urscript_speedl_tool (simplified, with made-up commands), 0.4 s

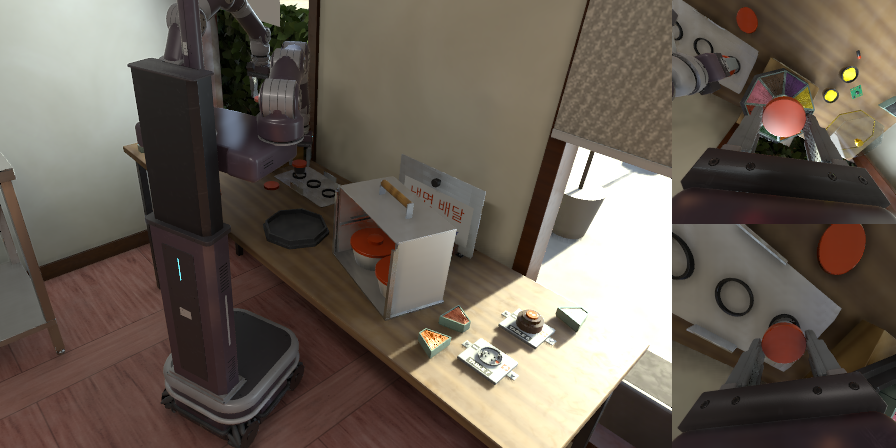R -102 878 1853, 0 100 -1, -100 0 7, 58. L -255 654 1953, 0 100 0, -88 0 47, 58. Base. Camera 946, 2 53 85, 100 -5 0

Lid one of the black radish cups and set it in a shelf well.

right: speedl(in_tool([-0.002, 0.000, 0.038, 0.00, 0.01, 0.00]), a=5)
right: rq_move(124)
left: speedl(in_tool([0.000, 0.000, 0.000, 0.00, 0.00, 0.00]), a=5)
left: rq_move(124)
set_base([0.000, 0.000, 0.000])
